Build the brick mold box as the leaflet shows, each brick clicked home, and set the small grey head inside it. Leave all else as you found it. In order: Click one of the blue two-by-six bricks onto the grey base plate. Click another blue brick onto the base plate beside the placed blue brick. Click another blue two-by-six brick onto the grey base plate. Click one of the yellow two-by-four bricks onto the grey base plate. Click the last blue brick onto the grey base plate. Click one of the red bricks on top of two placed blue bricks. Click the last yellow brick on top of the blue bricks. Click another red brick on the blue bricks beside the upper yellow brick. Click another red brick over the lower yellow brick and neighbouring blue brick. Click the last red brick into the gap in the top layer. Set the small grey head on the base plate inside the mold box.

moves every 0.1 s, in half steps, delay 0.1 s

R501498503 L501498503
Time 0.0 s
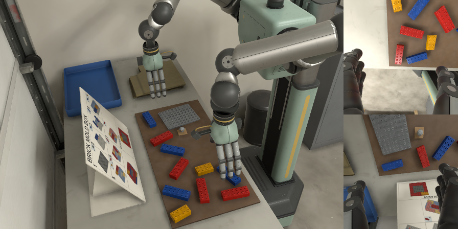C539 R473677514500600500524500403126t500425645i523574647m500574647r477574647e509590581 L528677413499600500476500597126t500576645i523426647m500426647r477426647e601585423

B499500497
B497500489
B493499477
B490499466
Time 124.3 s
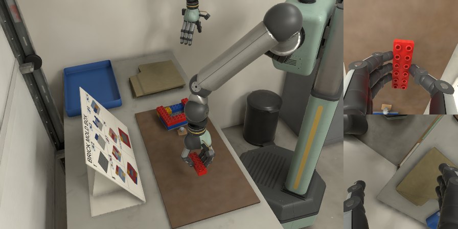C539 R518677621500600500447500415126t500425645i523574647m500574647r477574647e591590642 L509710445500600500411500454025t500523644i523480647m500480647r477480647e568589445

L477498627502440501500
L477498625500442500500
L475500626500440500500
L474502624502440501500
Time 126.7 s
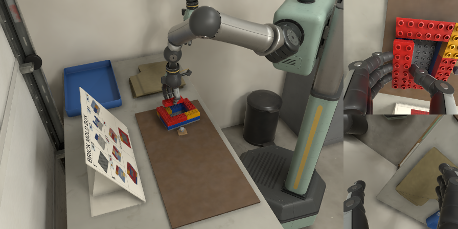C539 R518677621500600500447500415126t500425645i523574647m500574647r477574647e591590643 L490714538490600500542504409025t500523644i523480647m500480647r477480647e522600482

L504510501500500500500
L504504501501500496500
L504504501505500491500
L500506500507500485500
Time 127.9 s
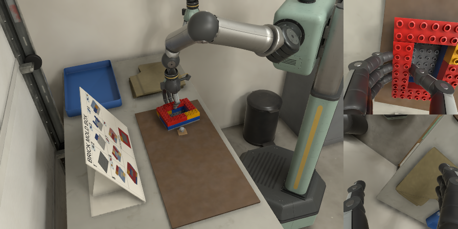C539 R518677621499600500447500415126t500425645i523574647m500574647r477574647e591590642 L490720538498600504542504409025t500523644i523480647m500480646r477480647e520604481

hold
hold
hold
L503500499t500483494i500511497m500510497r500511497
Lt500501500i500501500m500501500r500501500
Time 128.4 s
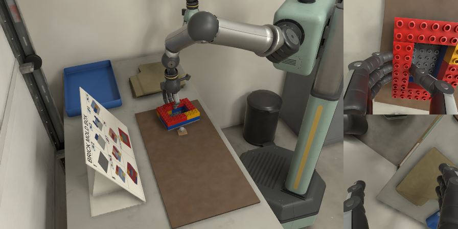C539 R518677621500600500447500415126t500425645i523574647m500574647r477574647e591590642 L490720538498600504542504409026t500523644i523480647m500480646r477480647e520604482

L503498499i500499500m500499500r500499500
hold
Lt500499500i500499500m500499500r500499500
L504494501t500501500i500499500m500499500r500499500
L504480499t500504500i500495500m500495500r500495500
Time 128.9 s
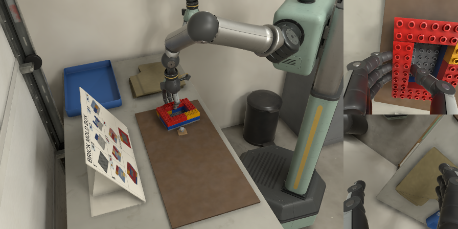C539 R518677621500600500447500415126t500425645i523574647m500574647r477574647e591590642 L490719538499600504542504409031t500526645i523477647m500477647r477477647e520604481

L505468497502500501500t500509500i500491499m500491500r500490499
L509470484503500503500t500507500i500493499m500493500r500493499
L515480471505500506500t500504500m500496500
L518496468506500506500i500499500
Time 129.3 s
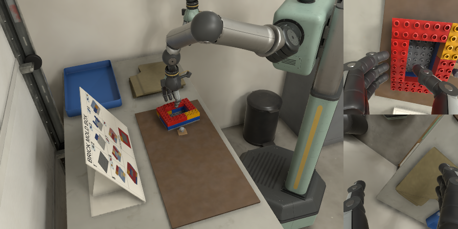C539 R518677621500600500447500415126t500425645i523574647m500574647r477574647e591590643 L491714535496600506542507409044t500532645i523470646m500470647r477470646e524603474

L518506470507500504500
L512520481t500499500
L507530492
L506538494
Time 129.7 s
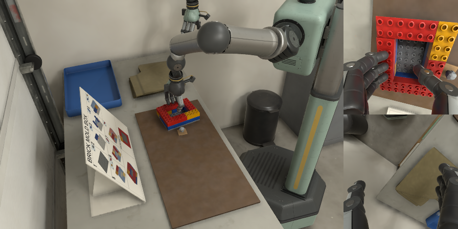C539 R518676621500600500447500415126t500425645i523574647m500574647r477574647e591590643 L493717531493599510541512410043t500532645i523471646m500471646r477471645e527607467

L511546487
L511544485r500499502
Li500498502
Li500499503r500499502
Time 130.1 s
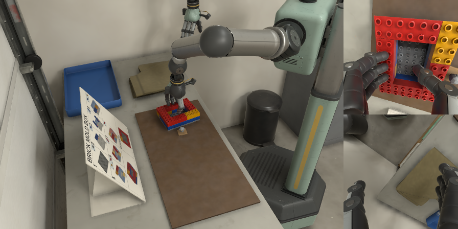C539 R519677621499600500447500415126t500425645i523574647m500574647r477574647e591590642 L493718531491599514541516410044t500531645i523470644m500470645r477470645e528609464

Li500499503m500500502
L508532488i500498504r500499503
L504502499484500491500m500499503
L499472510478500489500i500498504
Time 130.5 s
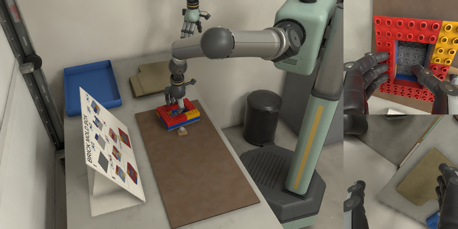C539 R518677621500600500447500415126t500425645i523574647m500574647r477574647e591591642 L493718530493599512541514410045t500531645i523469647m500469647r477469647e527608465

L496460513478500489500
L501462511482500490500m500501499
L507476504i500501499r500501499
Li500502498
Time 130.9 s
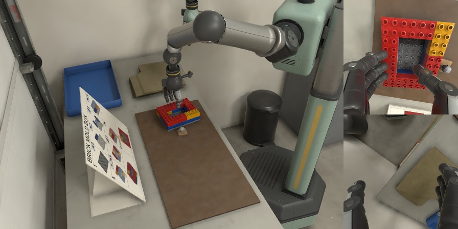C539 R518677622500600500447500415126t500425645i523574647m500574647r477574647e591590643 L492712532499600500542500409044t500531645i523469649m500470647r477470648e525600476

hold
L501498498r500500499
Lt500501500i500499500r500499500
Lt500507503i500489502m500494502r500489502
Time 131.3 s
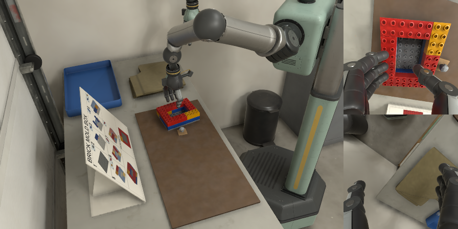C539 R518677621500600500447500415126t500425645i523574647m500574647r477574647e591590642 L492711532500600500542500409044t500531645i523470647m500470647r477470647e525600476

Lt500521504i500470502m500480503r500470502
Lt500535502i500450496m500465501r500450496
Lt500534499i500446486m500463498r500443484
Lt500528496i500457481r500456481
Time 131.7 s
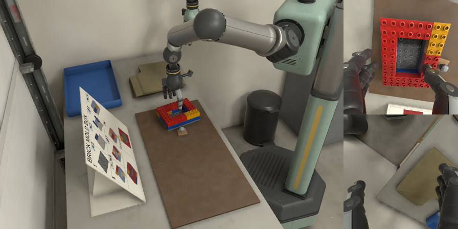C539 R518677621500600500447500415126t500425645i523574647m500574647r477574647e591590642 L493711532500600500542500409103t500560649i523423646m500439649r477423645e525600476

hold
Li500487490r500489491
hold
Lt500500499m500501499
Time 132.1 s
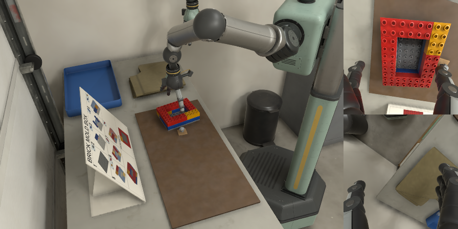C539 R518677621500600500447500415126t500425645i523574647m500574647r477574647e591590642 L492711532500600500542500409126t500575645i523399630m500427647r477399630e525600476

L504498495500508500500t500495500m500505500
L506498489501520498500t500492500m500508500
L507498477503536499500t500490500m500509500
L511498466503552499500t500490500m500510500
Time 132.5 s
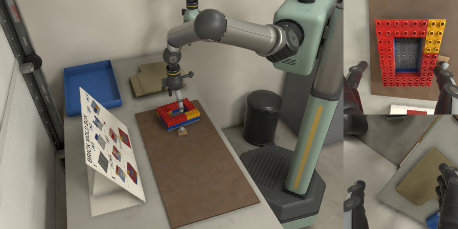C539 R518677621500600500447500415126t500425645i523574647m500574647r477574647e591590643 L493711529500600501528501404115t500567645i523398629m500435647r477398629e526600474

L513498458504562499500t500491500m500510500
L512498456505568497500t500493500m500511500
L513498454503570497500t500494499m500511499
L512498456503572499500t500494499m500511499
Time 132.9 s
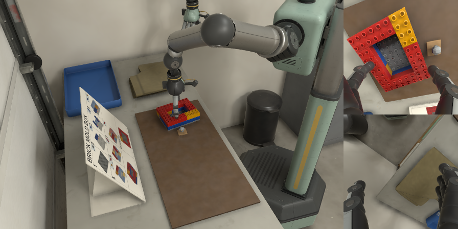C539 R518677621500600500447500415126t500425645i523574647m500574647r477574647e591590643 L495711520503600503479504402093t500558646i523398629m500448647r477397629e531601465

L514498456504570499500t500493500m500511500
L514498456505570497500t500493500m500511501
L511498457505570497500t500492500m500511500
L511500459503572499500t500491500m500512500
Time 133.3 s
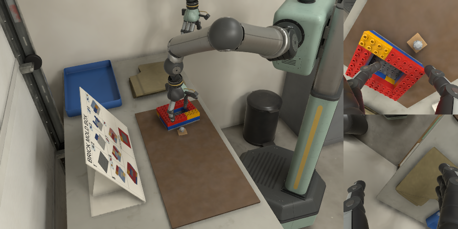C539 R518677621500600500447500415126t500425645i523574647m500574647r477574647e591590643 L497711509506600505428508431070t500550645i523398629m500462647r477397629e536601459

L511502466503568499500t500491500m500512500
L509504471503564499500t500491500m500505500
L508510475503550499500t500491500m500505500
L509516478501536498500t500491500m500503500
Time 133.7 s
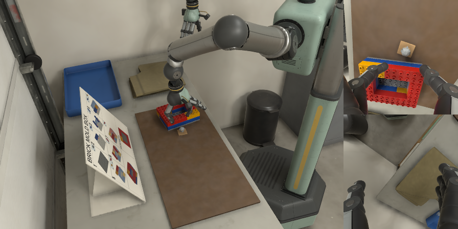C539 R518677621500600500447500415126t500425645i523574647m500574647r477574647e591590643 L499714503509600503406510468052t500540645i523398629m500471647r477397629e538599459

L508520482501526498500t500490500
L505522491500520500500t500496500
L503514497t500491498i500502502m500514496r500502502
L503504499500502500500t500498500i500499500m500501500r500500501
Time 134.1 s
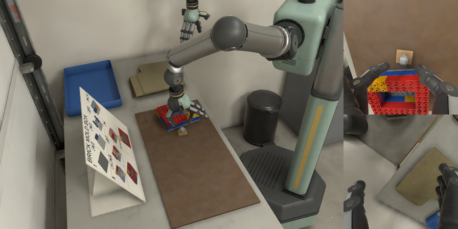C539 R518677621500600500447500415126t500425645i523574647m500574647r477574647e591590643 L499718501510599502403510479041t500534645i523398629m500475646r477398629e537600459

Lt500496500
Lt500497500
Lm500496501
Lm500498500r500498498
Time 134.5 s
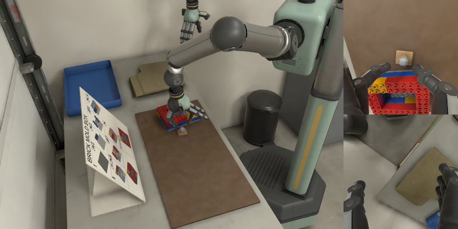C539 R518677621500600500447500415126t500425645i523574647m500574647r477574647e591590643 L499718501510599502403510479038t500529645i523398630m500473647r477399631e537600459

L501506503t500497500m500504500r500498498
L498524506t500495500i500499499m500505500
L498536506500498500500m500505500
L499536502t500495500m500505500
L502524501t500495500m500505500
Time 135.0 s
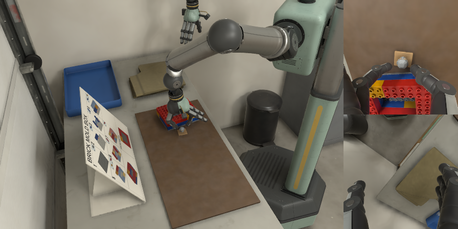C539 R518677621500600500447500415126t500425645i523574647m500574647r477574647e591590643 L498724502511599502403511478030t500525645i523399630m500478647r477400631e533604460

L503510499m500505500
Lt500496500m500505500
Lt500496500m500505500
Lt500498500i500499499m500504499r500498498
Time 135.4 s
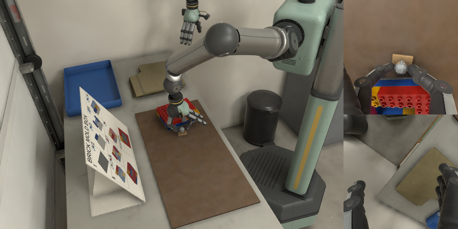C539 R518677621500600500447500415126t500425645i523574647m500574647r477574647e591590643 L498726501510599502403510478021t500521645i523399630m500482647r477400631e533605460

L504498501t500495498i500501501m500510496r500500499
Lt500491496i500504504m500515493r500503503
Lt500490496i500507506m500516493r500506505
L502488501t500489496i500508506r500506505
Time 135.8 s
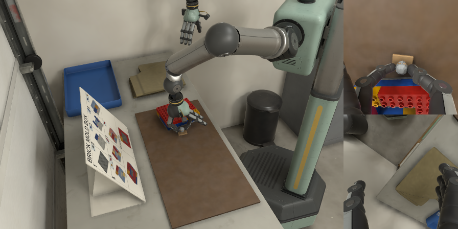C539 R518677621500600500447500415126t500425645i523574647m500574647r477574647e591590643 L498726502510599502403510478018t500520644i523402634m500485646r477403634e533605460

L502470501r500506505
L501444504i500506504r500505503
L501418511i500506504r500504502
L499422537500494500500i500507504
